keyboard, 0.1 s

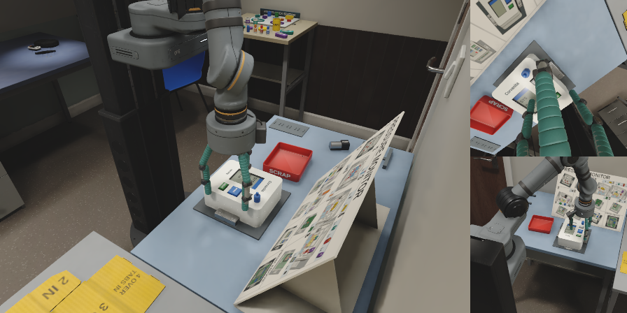R -13 514 555, 0 100 -1, -53 -1 -85, 101. Base. Camera 588, -1 60 80, 100 1 0

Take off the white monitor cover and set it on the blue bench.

> x37
